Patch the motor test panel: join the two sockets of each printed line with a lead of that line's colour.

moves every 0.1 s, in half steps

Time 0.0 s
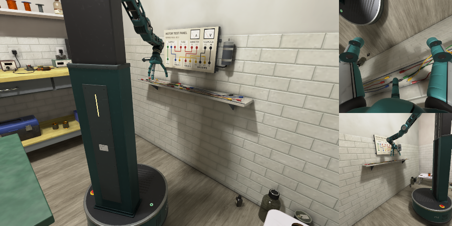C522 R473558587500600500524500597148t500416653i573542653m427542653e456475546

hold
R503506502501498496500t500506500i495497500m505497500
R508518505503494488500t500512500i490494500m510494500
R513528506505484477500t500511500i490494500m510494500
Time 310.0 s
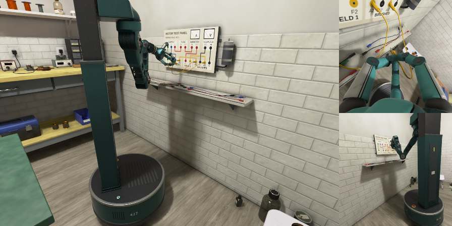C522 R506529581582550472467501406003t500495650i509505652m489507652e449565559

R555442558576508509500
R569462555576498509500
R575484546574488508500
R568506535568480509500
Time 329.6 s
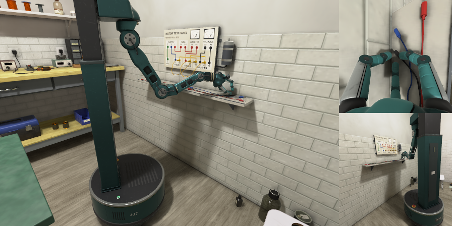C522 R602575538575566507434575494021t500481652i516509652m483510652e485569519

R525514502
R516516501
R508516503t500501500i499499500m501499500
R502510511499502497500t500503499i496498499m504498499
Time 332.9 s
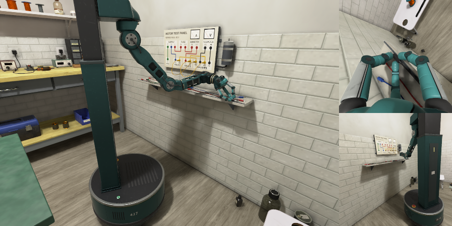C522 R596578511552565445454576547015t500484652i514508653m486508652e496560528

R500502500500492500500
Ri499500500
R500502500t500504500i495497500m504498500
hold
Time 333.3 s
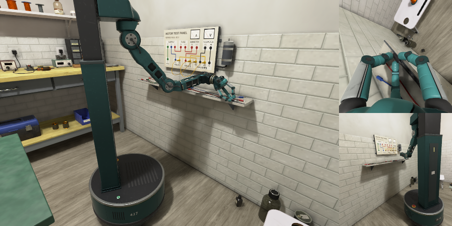C522 R596578511554565447453576545014t500485652i513508653m487508653e494562527

Rt500504500i498499500m502499500
Rt500501499i496498498m503498498
Rt500503498i492495495m507496496
Rt500506496i488493493m511493493
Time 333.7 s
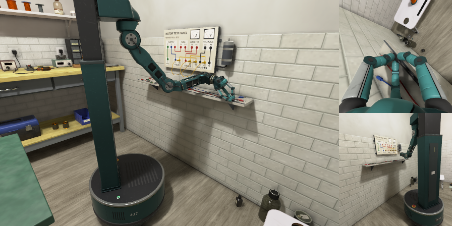C522 R596579511554565447453576545009t500489651i512507653m488507653e494562527

hold
hold
Rt500502499m511494494
Ri488493493
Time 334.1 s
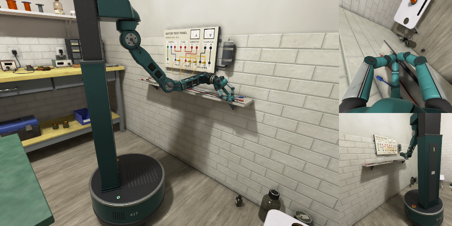C522 R596579511554565447453576545006t500492649i511506652m488507652e494562527

Rt500501500
hold
Ri489494493m511494494
Rm511494494
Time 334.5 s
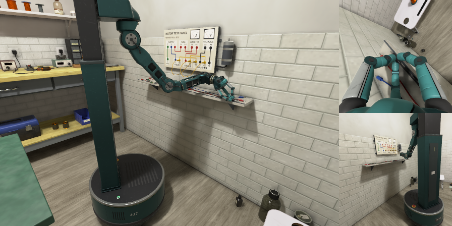C522 R596579511554565447453576545006t500492650i511506652m488507652e494562527

Rm511494494
Ri489494494m511494494
Rm511495494
R498496499m511495494
R498492499m511495494
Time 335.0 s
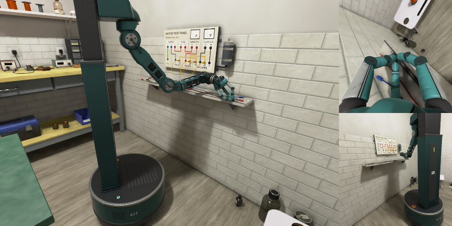C522 R596578511554565447453576545006t500492650i511506652m488507652e494562527

R497480498504500498500i488494494m511495494
R495466497509500494500i488494494m511495494
R491450496518498483500i488494493m511495494
R483434496529494474500i488494493m511495494
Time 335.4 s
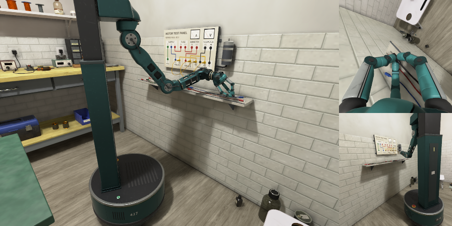C522 R595571511558566452457575550006t500492650i511506652m488507652e493563526

R474416495541490467500i488495493m511495494
R468398498552486460500i488495494m512495494
R464388500558482459500i488495494m512495494
R462384504557478463500i488495494m512495494
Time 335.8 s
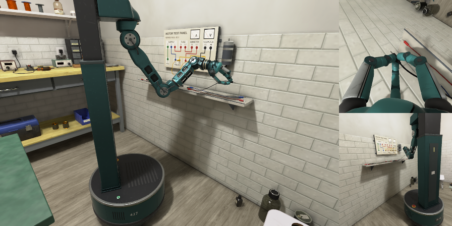C522 R588548511581557487470559575006t500492650i511506652m488507652e487568521

R464380508553474470500i488495493m512495494
R466378511547470476500i488495493m512495494
R470378514540466483500i488495493m512495494
R470378516531462489500i488495494m512495494
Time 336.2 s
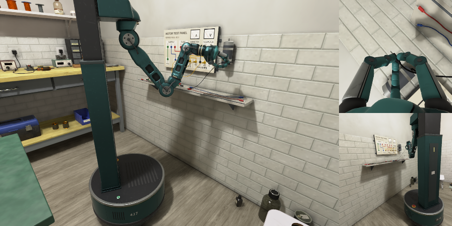C522 R581521515588542523460538583006t500492650i511506652m488507652e493565515

R469378518522462493500i488495494m512496494
R469378518515462495500i488495494m512496494
R467382521509460497500i488495494m512496494
R462384525506460499500i487495494m512496494
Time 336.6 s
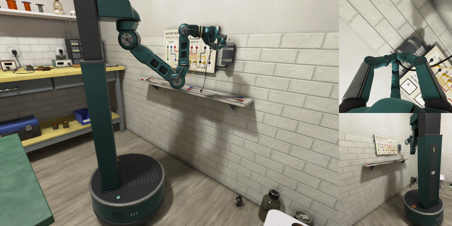C522 R575499519580536548441533574006t500492650i511506652m488507652e510549505

R457394534503458499500i487495493m512496493
R449410545502456501500i487495493m512496493
R445442559496454502500i488495493m512496494
R442476570491452503500i488495493m512496494
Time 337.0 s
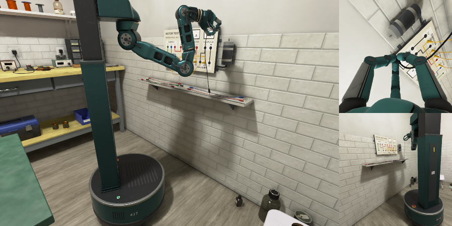C522 R562480531558537572419533548006t500492650i511506652m488507652e520531497

R450516577487452501500i488495493m512496494
R460552579487454498500i487495493m512496494
R474580576486456496500i487495493m512496494
R488596569486458493500i487496493m512496494
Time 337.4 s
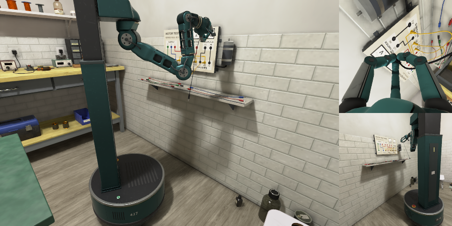C522 R554492548533545583409538516006t500492650i511506652m488507652e518536502

R504604560488464490500i487496493m512496494
R517608551492468487500i487496494m512496495
R527606546494472484500i487496494m512496495
R538602541495478485500i487496493m513496494
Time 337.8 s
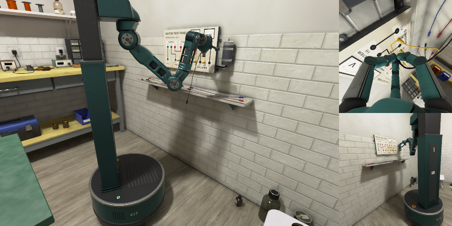C522 R556512558519548586411546494006t500492650i511506652m488507652e506554508

R538590537499486487500i487495493m513496494
R536574533499492490500i487496493m513496494
R525552528500496493500i487496493m512496494
R515532524501500496500i487496493m512497494
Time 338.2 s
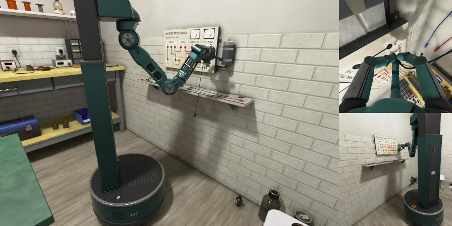C522 R563528565516547587416552487006t500492650i511506652m488507652e498561511

R506516516t500501500i487496493m513497494
Ri487496493m513497494
Ri487496493m513497494
Ri487496493m513497494
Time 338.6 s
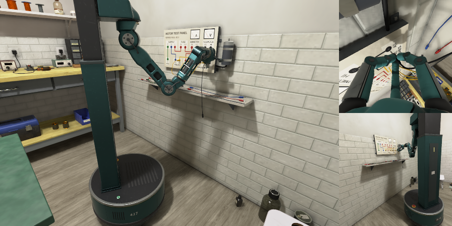C522 R564530567517547587416553487006t500492650i511506652m488507652e497562512

Ri487496493m513497494
Rt500500499i487496493m513497494
Ri487496493m513497494
Ri487496493m513497494
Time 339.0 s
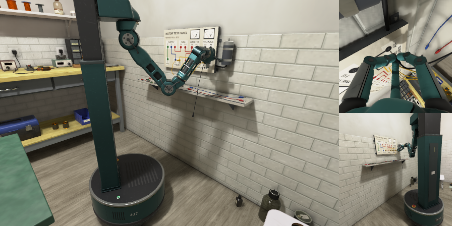C522 R564530567517547587416553487006t500492649i511506652m488507652e497562512

Ri487496493m513497494
Rt500500501i487496493m513497494
Ri487496493m513497494
Ri487496493m513497493
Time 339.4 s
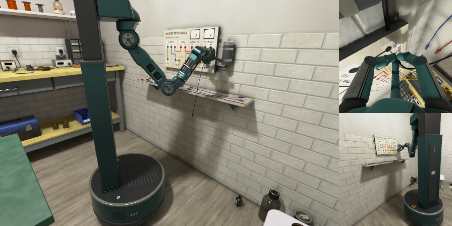C522 R564530567517547587416553487006t500492650i511506652m488507652e497562512

R503500502499496502500i487496493m513497494
R508498505496490502500i487496493m513497494
R511496509496490502500i487496493m513497494
R509498508499494502500i487496493m513497494
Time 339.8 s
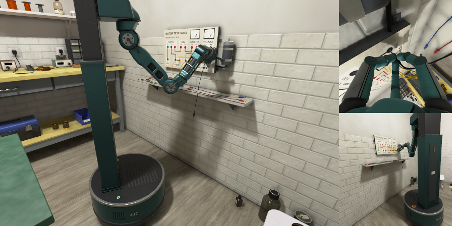C522 R566530568511549586416551482006t500492650i511506652m488507652e500560512

R506500506i487496493m513497494
R503502507i487496493m513497494
Ri487496493m513497494
R501500503i487496493m513497494
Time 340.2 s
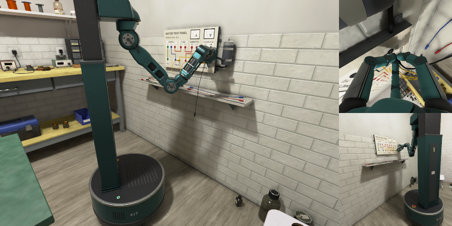C522 R566530569511549587416551481006t500492650i511506652m488507652e500559513

Ri487496493m513497494
Ri487496493m513497494
Ri487496493m513497494
Ri487496493m513497494
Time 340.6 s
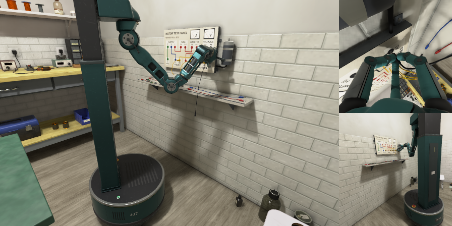C522 R566530569511549587416551481006t500492650i511506652m488507652e500559513

Ri487496493m513497494
Ri487496493m513497494
Ri487496493m513497494
Ri487496493m513497494
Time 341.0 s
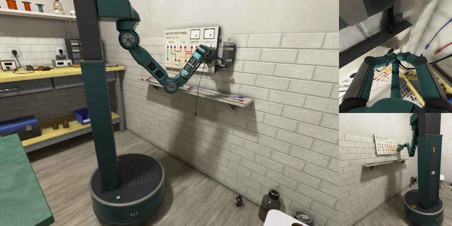C522 R566530569511549587416551481006t500492650i511506652m488507652e500559513

Ri487496493m513497494
R501500503i487496493m513497494
R505502508502502497500i487496494m513497494
R508502513505506496500i487496494m513497494
R508502513i487496493m513497494
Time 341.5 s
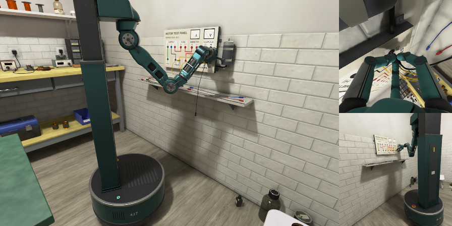C522 R567530570512548587417553483006t500492650i511506652m488507652e499560513

R506502509501502498500i487496493m513497494
Ri487496493m513497494
Ri487496494m513497494
Ri487497494m513497494
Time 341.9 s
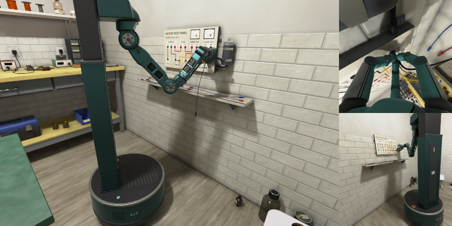C522 R567530570514547587417554485006t500492650i511506652m488507652e499560514

R506502509i487497494m513497494
R508502513i487497493m513497493
R508502513t500499500i487497493m513497493
Ri487497494m513498494
Ri487497494m513498494
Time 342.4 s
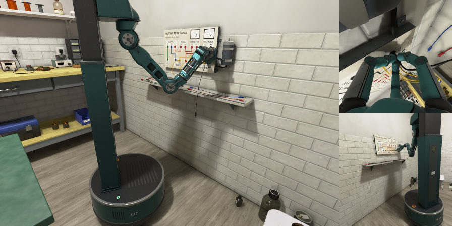C522 R568530571514547587417554485006t500492649i511506651m488507651e499560514

Ri487497494m513498494
Ri489497496m510498496
R504502505i496499498m504499498
R500500500i501500500m499500500
R498500499t500499500
R501498498t500498500i501501500m499501500
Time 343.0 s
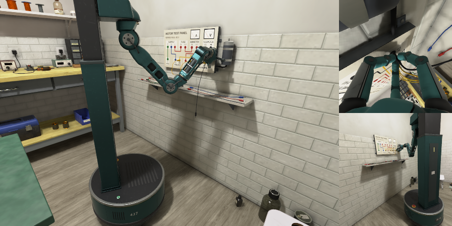C522 R568530571514547587417554485008t500492649i513507652m487507652e499560514

R502496497501504498500t500498500
R500496493503506499500t500498500
R490500489504508498500i500500499
R481504485503512495500
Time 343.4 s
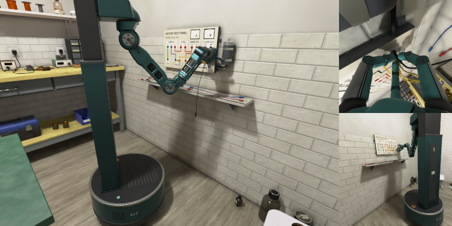C522 R567529570518545587417555489011t500489649i514508652m486508652e498561513

R481508492502512497500
R487510501504510498500t500497501i501501500m499500500
R495506504503506499500t500495502i501501501
Rt500495502
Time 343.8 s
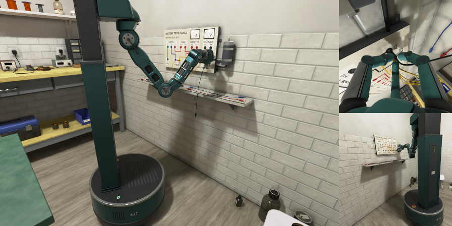C522 R565531569525543587418556496014t500487650i514508651m486508652e492566514

R500500500t500496502i501501501m499501501
Rt500499502i499500501m500500501
Rt500503501i496498501m503498501
Rt500505500i496498500m504498500
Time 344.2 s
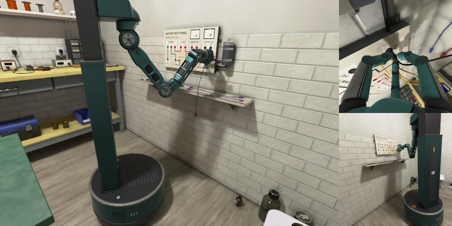C522 R565531569525543587417556496013t500485653i513508653m487508653e492566514

Rt500506500i495497500m505497500
Rt500505500i495497500m505497500
Rt500500499i495497500m505497500
Rt500504498i495497497m505497497
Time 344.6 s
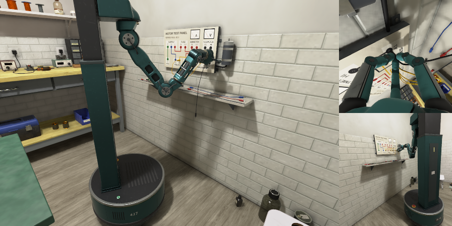C522 R564531568525543587417556496006t500488653i510506654m490506654e492566514

Rt500516492i482490488m518490488
Rt500524486i472484477m528484477
Rt500526483i468481472m532482472
Rt500520487i472484477m528484477
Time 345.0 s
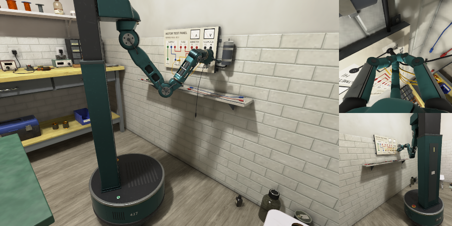C522 R565531568525543587418557496000t500497649i507504652m492505652e492566514

R501502506t500517489
R505500508t500517489i472484476m529484476
R508500513t500518488i471483475m529483475
R512502518i470483474m530483474
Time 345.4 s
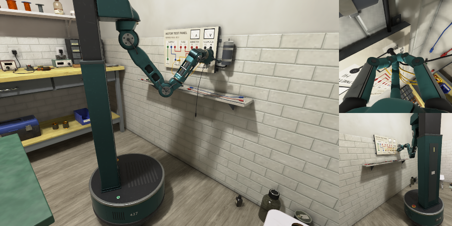C522 R565530569525543587417556496000t500497649i508504652m492505652e493565514

R515502521t500519487i469482473m531482473
R518504524t500499500i491495495m508495495
R517506525t500508495i480488486m520488486
R513506520t500512492i475486481m524486481
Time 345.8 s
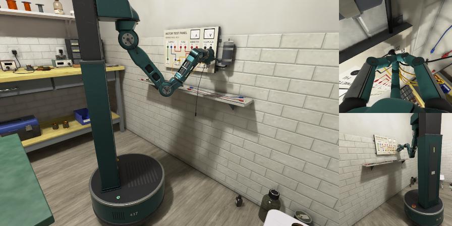C522 R566530569525543587417556496000t500496649i508504652m492505652e494564515

Rt500509495i480488486m520489486
Rt500505498i485491491m515491491
Rt500501500i490494495m509495495
Rt500499501i493496497m507496497
R511506519
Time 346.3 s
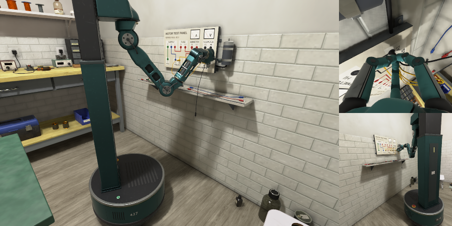C522 R566530569525543587417556496000t500495650i508505652m492505652e494564515

R506504513
R501504506
R501504503t500498501i496498497m504498497
R501502503t500492502i502501499m498501499
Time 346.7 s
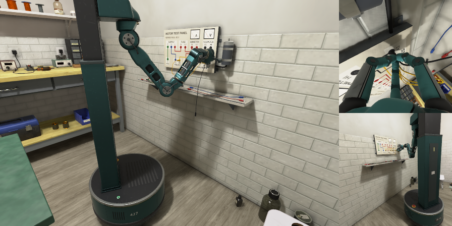C522 R566530569525543587417556496000t500494650i508505652m491505652e493565514

Rt500487502i507504500m493504500
R499500502t500489502i508505501m492504501
R499498497i508505501m493504501
R502496494i503502500m497502500
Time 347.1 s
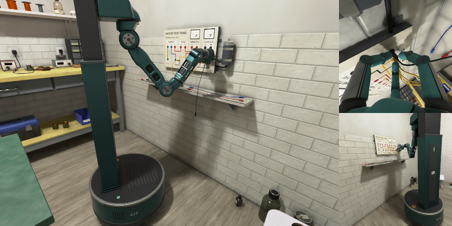C522 R566530570525543587417556496020t500482652i516509652m484509652e493565514

R501494491
R498492489
R495492485
R493494478502502501500t500497500i502501500m498501500
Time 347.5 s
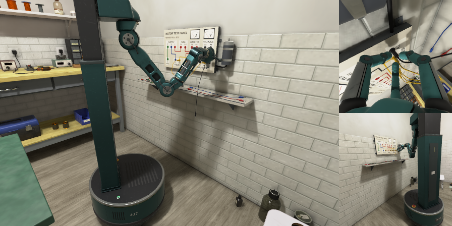C522 R565529566525543587417556496021t500481653i517510652m483510652e494564513

R484496463506508509500t500496500m497502501
R472502444511514519500t500497500
R462516430519524529500i502501500m499501500
R453530426528532542500
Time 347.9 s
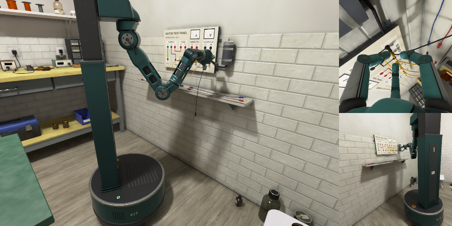C522 R559531554531538587410541514027t500478653i519511652m481511653e488568508

R449544438534538551500
R456556454535540556500
R462568470536542559500
R465574480536542559500
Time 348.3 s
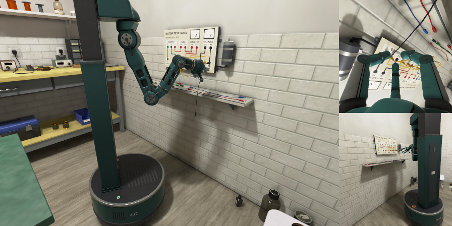C522 R550543545543530585412495547028t500478653i520511652m481511652e472576507

R469578485537542557500
R473576487535544556500
R476576489535546556500
R480578494534548553500
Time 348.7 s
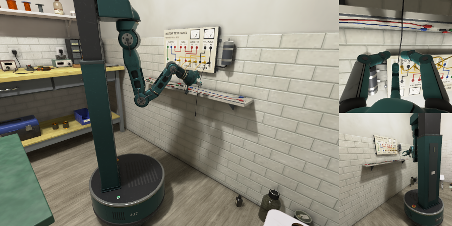C522 R545559542558529576443449564028t500478653i520511652m481511652e456580509

R483584501533550552500
R486588507533552552500
R487592513531554551500
R489596517529556550500
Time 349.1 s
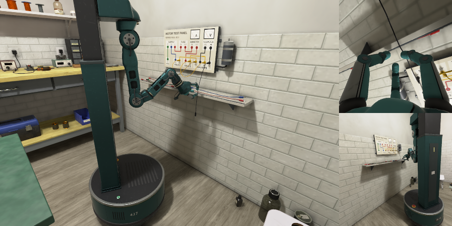C522 R542579543572538558493421561028t500478653i520511652m481511652e447581510

R490594520528558549500
R490592522527560546500
R491590528527560544500
R491586532524558540500
